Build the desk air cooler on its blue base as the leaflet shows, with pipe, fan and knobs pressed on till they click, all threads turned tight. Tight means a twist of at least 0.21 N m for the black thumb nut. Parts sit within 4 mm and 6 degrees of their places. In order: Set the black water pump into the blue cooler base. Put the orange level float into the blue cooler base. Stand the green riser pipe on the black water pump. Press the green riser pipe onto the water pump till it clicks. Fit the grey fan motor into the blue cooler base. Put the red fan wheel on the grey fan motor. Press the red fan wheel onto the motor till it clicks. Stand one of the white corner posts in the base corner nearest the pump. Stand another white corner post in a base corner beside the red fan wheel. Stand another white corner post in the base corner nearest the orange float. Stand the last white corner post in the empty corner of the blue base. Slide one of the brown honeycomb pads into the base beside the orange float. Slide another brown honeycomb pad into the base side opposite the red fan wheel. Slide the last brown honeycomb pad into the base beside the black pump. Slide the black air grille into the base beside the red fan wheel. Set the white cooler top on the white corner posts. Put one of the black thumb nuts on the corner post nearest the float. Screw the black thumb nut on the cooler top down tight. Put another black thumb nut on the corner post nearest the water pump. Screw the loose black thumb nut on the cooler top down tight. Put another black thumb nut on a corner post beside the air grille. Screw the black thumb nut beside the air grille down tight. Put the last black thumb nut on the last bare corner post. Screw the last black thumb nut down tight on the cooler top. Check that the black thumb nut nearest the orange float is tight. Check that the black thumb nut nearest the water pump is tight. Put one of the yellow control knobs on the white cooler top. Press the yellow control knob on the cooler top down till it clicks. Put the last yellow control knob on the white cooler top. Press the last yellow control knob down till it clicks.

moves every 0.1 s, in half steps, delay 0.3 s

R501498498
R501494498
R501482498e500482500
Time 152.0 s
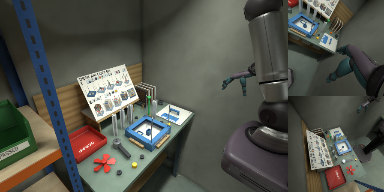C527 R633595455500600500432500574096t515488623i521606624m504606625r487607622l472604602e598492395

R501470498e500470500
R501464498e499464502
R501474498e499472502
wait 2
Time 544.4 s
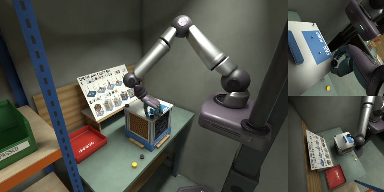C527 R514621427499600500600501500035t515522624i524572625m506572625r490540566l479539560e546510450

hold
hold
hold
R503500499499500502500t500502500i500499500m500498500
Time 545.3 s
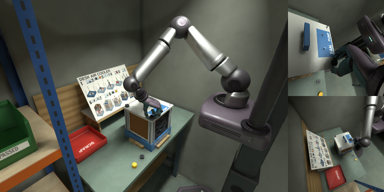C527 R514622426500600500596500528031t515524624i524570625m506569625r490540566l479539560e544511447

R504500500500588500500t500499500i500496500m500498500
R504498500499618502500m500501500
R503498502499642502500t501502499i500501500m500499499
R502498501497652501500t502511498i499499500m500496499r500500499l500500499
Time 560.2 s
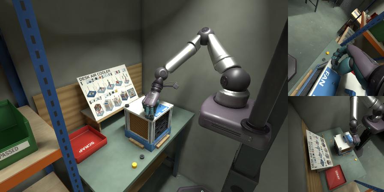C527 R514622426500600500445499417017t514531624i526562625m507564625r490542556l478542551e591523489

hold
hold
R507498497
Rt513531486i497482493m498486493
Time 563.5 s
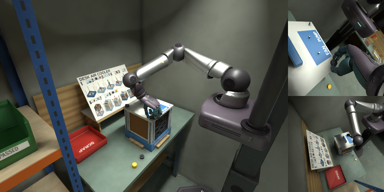C527 R514622426500600500599500483027t515526624i524567625m506568625r490540566l479539559e552546480

R503500499500568500500t501513497i499494498m500496498r500500499l500500499
R502498501500580500500t502526492i498489495m499490495r500500497l500500497e551504536
R503498499500578500500t504534487i497484494m499485493
R503498499500570500500t506531487m499484493r500500497l501500497
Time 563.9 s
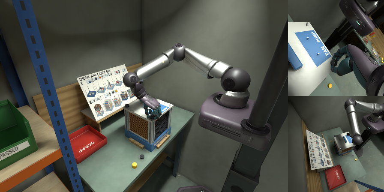C527 R514622426500600500597500475023t515526624i524563626m506564625r490540566l479539559e553546481

R502498497500562500500t508531487i497484494m499483493r500500497
R500498496499554502500t511531487l501501498
R500498496499540502500t513531487r500500497l500500498
hold
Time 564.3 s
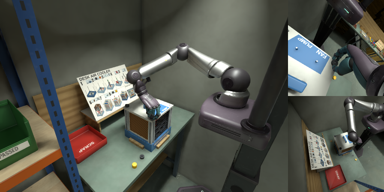C527 R514622427500600500580500440017t510530623i524560625m506564625r490540563l479539556e561546486

Rt517531488m500482492r500501497l500500498
hold
Rt519531487r500501498l500501498
hold
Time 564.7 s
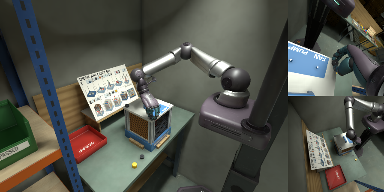C527 R514622427500600500564500423016t506531623i525559624m505564625r490540559l479539554e566546488

Rt515524491i497489496m500487494r500501499
Rt505509499i499496499m500495499r500500501l500500501
Rt500499500i500501500m500501500l500499501
Rt500497500i500503500m500503500
Rt500495500i500505500m500505500
R501498498t505490500i500511500m500510500r500500503l501500503
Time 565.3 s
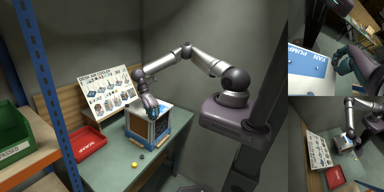C527 R514622427500600500562500422017t506530623i526560625m505564625r490541557l478540552e566545489

Rt507493501i498511500m501506500r500499504
Rt507496501i498507500
R503496499r500499503l500500502
R503478499t502501500
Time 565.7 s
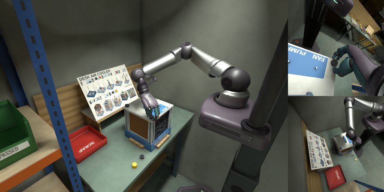C527 R514622426500600500562500422033t508522623i526569625m505572625r490541560l479540554e566545489

R503458499r500500502l500500502
R504442500t501501500r500500502l500500502
R504440500
R503454499l500500502
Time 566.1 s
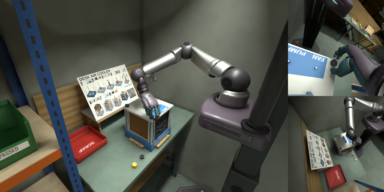C527 R514620426500600500562500422038t514520624i524573625m506573625r491539563l479540557e566545488

Rr500501501
R503488499
hold
hold
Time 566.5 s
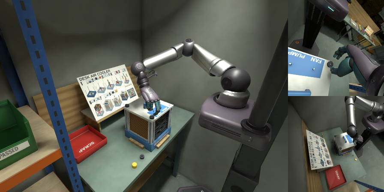C527 R514612426500600500562500422037t514521624i524573625m506573625r491539565l478539559e568541488

hold
B495500500
B483501499
B468502498
B458502498
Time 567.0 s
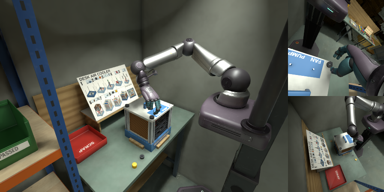C527 R514612426500600500562500422037t514521624i524573625m506573625r491540566l478540559e568540488

B459502499
B472501499
hold
hold
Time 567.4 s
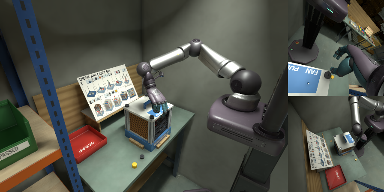C527 R524611418500600500562500421037t514521624i524573625m506573625r491540566l478540559e577539481

hold
hold
hold
hold
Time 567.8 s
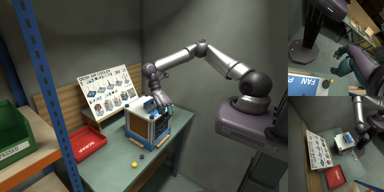C527 R527612415500600500562500421037t515521624i524573625m506573625r491540566l478540559e582540476

hold
hold
hold
hold
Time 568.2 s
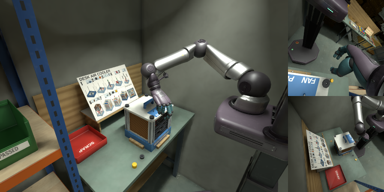C527 R527612415500600500562500421037t515521624i524573625m506573625r491540566l478540559e582540477

R494478494500478500500t500498500i500501500m500501500
R483458490500454500500
R462446482500426500500
R447452473500410500500
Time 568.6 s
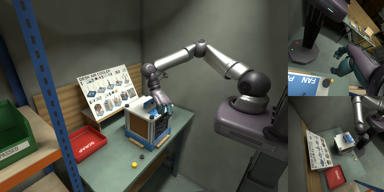C527 R527612415500600500562500421037t515521624i524573625m506573625r491540566l478540559e582540477

R428472464500400500500
R417496459500396500500e370494387
R414526457502394501500e376486372
R416550461502394501500e389472359
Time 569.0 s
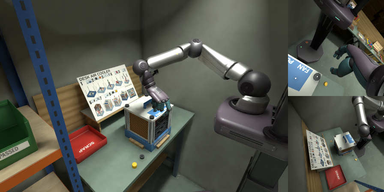C527 R522605413500600499585500448040t514519624i524574625m506574625r491540566l478540559e572539471

R428570468502392501500e407470360
R441582478502392501500e427472372
R456590488502392501500e446490400
R468594495502392501500e458508426
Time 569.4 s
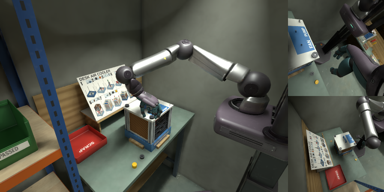C527 R508609407500600499600500500040t514519624i524574625m506574625r491540566l478540559e553537454

R478598501500392500500
R486600503500392500500
R491600507500392500500
R498600508500392500500
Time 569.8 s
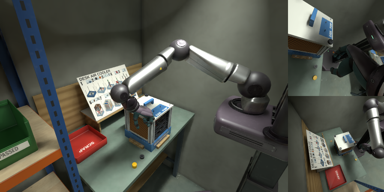C527 R501623405500600500585500553040t514519624i524574625m506574625r491540566l478540559e544535437

R501600510500392500500
R503600511500392500500
R505600510499392502500
R507602511499394502500
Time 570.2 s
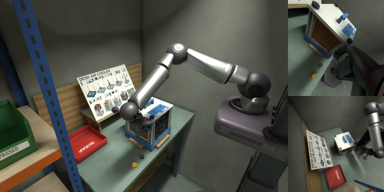C527 R499638406500600500543500590040t514519624i524574625m506574625r491540566l478540559e541538433

R511604513499394502500
R511604513500396500500
R512598512500412500500e499540518
R511588509500432500500
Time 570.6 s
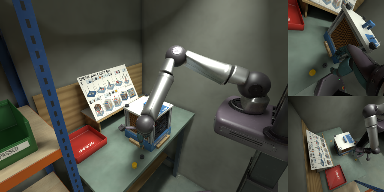C527 R499654408500600500488500599040t514519624i524574625m506574625r491540566l478540559e540541434

R509562505499458502500
hold
hold
hold
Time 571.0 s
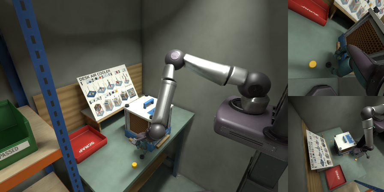C527 R500668409501600500446500584040t514519624i524574625m506574625r491540566l478540559e540546436

hold
hold
R503520499
R503540499
R503552499
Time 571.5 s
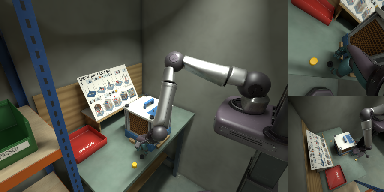C527 R500671409500600500441500580040t514519624i524574625m506574625r491540566l478540559e540549437

R502548501
R502532501
hold
hold
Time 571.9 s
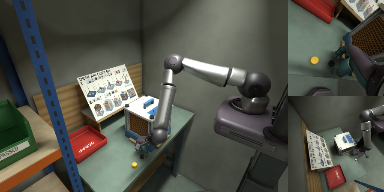C527 R500676409500600500441500581040t514519624i524574625m506574625r491540566l478540559e539553436

hold
hold
Rt501505500i500496500m500495500
hold
